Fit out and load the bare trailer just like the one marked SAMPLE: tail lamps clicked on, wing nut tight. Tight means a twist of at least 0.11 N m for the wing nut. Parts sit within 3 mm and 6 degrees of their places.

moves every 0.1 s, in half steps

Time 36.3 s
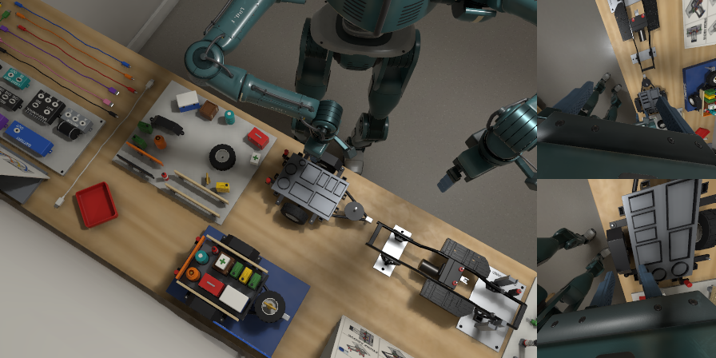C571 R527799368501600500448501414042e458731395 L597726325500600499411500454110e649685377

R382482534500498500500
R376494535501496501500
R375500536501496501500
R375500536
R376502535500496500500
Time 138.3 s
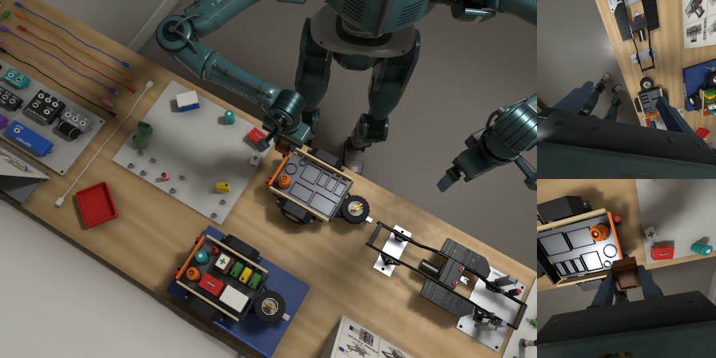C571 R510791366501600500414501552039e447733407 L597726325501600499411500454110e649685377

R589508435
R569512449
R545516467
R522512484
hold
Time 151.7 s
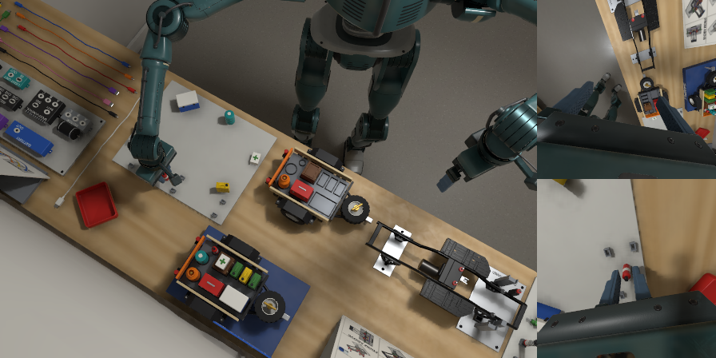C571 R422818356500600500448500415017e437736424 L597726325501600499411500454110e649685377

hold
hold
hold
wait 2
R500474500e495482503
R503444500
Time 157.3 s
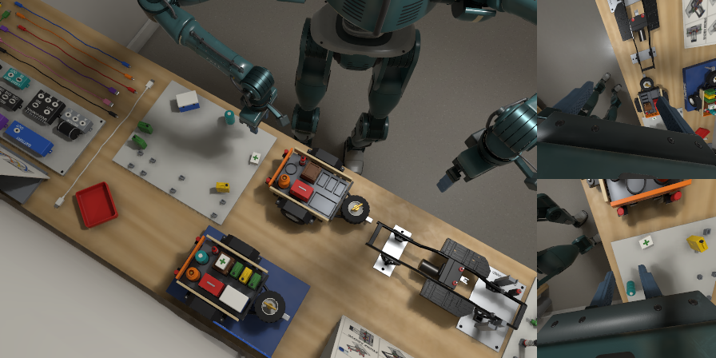C571 R487796387500600500448500414041e432727437 L597726325500600499411500454110e649685376

R409522569501500499500
R419544562
R435560549
R459562531
R482550514
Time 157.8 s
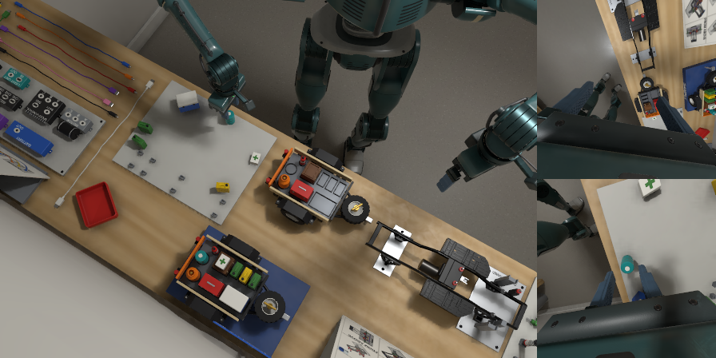C571 R468807402500600500448500414041e430723459 L597726325500600499411500454110e649685376

R495528503
hold
hold
R500500500
R501504499
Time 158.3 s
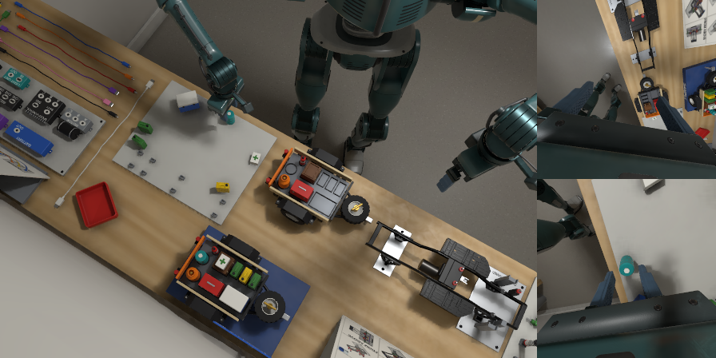C571 R467811402500600500448500414041e430724458 L597726325501600499411500454110e649685377

R501518499
R500532500
R500536500
R500530500
R500516500
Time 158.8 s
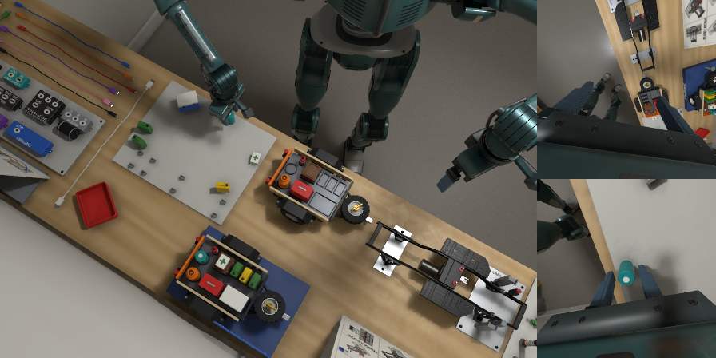C571 R467818402500600500448500414041e430726455 L597726325501600499411500454110e649685377

hold
hold
R500500500500500500460
R500500500500500500460
R500500500500500500462
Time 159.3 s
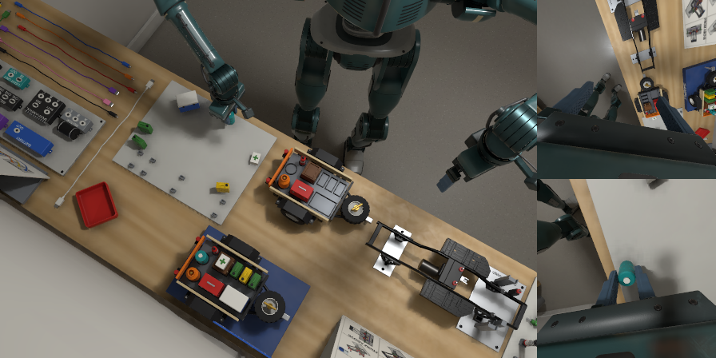C571 R467818402500600500448500414027e430726455 L597726325501600499411500454110e649685376

hold
hold
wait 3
R499472499
R501438496
R511406488
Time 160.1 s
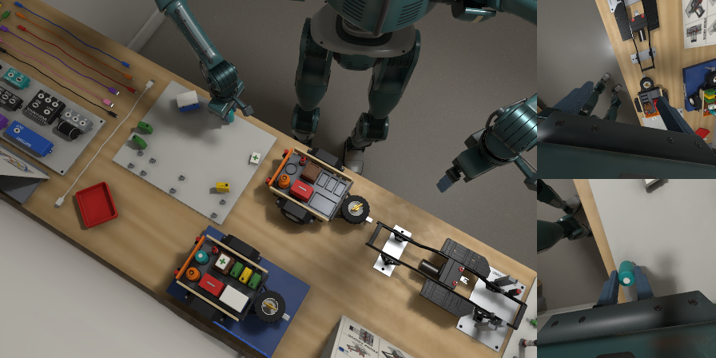C571 R467812402500600500448500414026e430724457 L597726325501600499411500454110e649685376

R524392476
R545396455
R565416435e499506411
R581446420e510510373
R591470409
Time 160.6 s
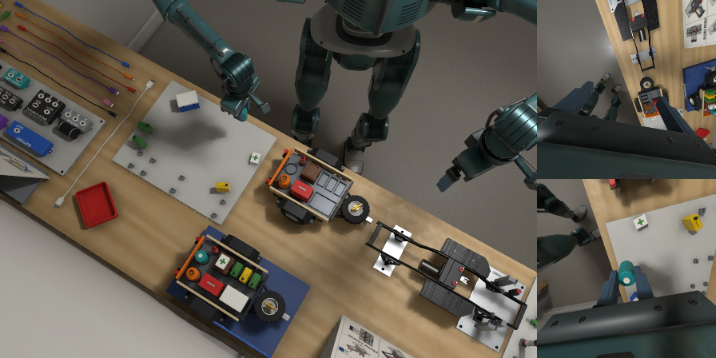C571 R481789389500600500448500414026e431724443 L597726325501600499411500454110e649685377

R598492407
R596498406500500500500
R595504408
R589508411
R569514430
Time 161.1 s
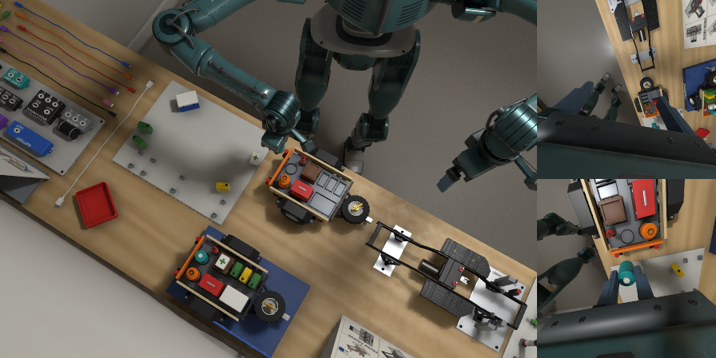C571 R506789365500600502448502415026e445729408 L597726325501600499411500454110e649685377

R547516453e541504451
R521512479
R507504493
hold
hold
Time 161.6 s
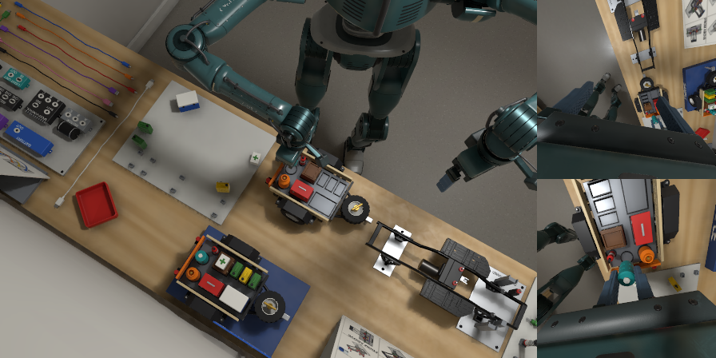C571 R512791358501600501448501415026e451729401 L597726325501600499411500454110e649685376

R499524501
R499548501
R499560501
R500558500
R500544500
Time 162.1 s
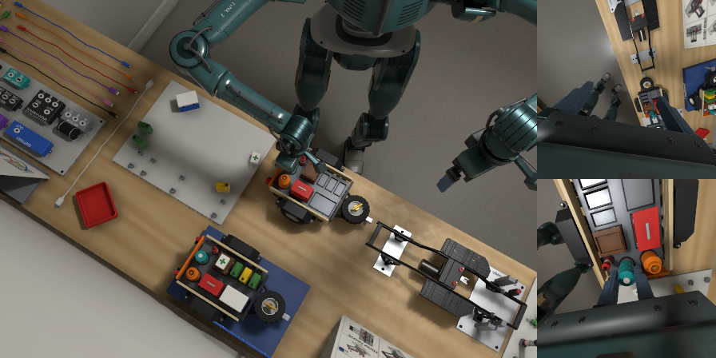C571 R512803359500600501448501415026e452734401 L597726325501600499411500454110e649685376

R500528500
R500512500
hold
hold
R500502500500500500514
R500502500500500500509
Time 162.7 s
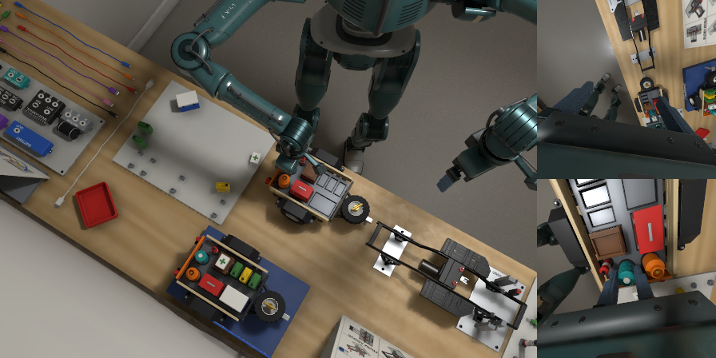C571 R512805359500600501448501415028e452736402 L597726325501600499411500454110e649685376

hold
hold
hold
hold
R500476500
R495454503500498500500
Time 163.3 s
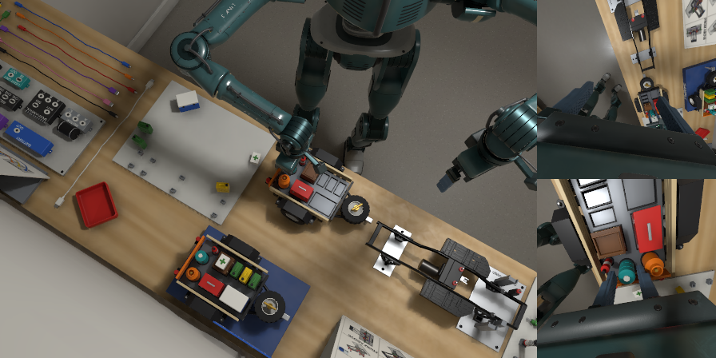C571 R512802359501600501448501414035e452736402 L597726325501600499411500454110e649685377

R470450513500492500500
R441462528500484500510
R412480542500474500500
R400494550500468500500e438478592
R413504544500474500500e450484584
